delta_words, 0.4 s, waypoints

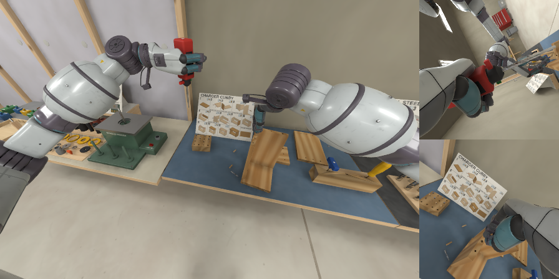R 202 354 479, 2 100 1, 17 -1 98, 0, tips 20 53 151, 30 64 154, 6 62 153. L -17 109 526, 85 4 53, -53 11 84, 0, tips 13 -55 141, 27 -38 131, 8 -43 97. Base. Head 13 41. Camera 1443, 0 65 76, 100 0 0

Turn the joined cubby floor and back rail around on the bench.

R down 1 away 1 tipaway 0t501497500i500499500m500501501 L right 12 down 119 away 91 tipaway 0t505479491i499504497m501504496 B500500500
